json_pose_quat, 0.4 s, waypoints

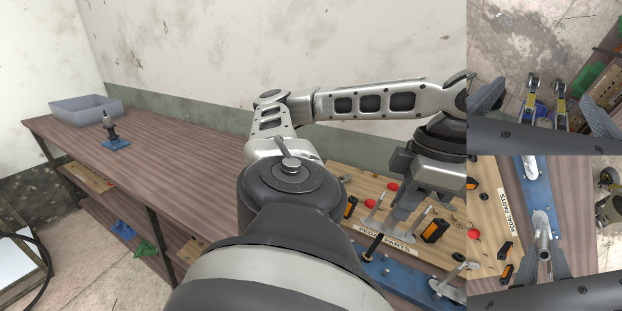R -168 -405 189, -1 0 -100, 30 95 0, 18. L 452 108 357, 0 0 -100, 0 -100 0, 110. Base. Head -74 32. Camera 64 -87 455, 23 -82 -52, -96 -27 0
{"right": {"position": [-0.168, -0.405, 0.189], "rotation": [0.003, -0.154, -0.988, 0.001], "gripper": 0.018}, "left": {"position": [0.452, 0.108, 0.357], "rotation": [0.000, 1.000, 0.001, 0.000], "gripper": 0.110}, "base": [0.000, 0.000, 0.000], "head": [-1.299, 0.550]}

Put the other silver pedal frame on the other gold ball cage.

{"right": {"position": [-0.168, -0.405, 0.159], "rotation": [0.003, -0.153, -0.988, 0.001], "gripper": 0.010}, "head": [-1.297, 0.550]}
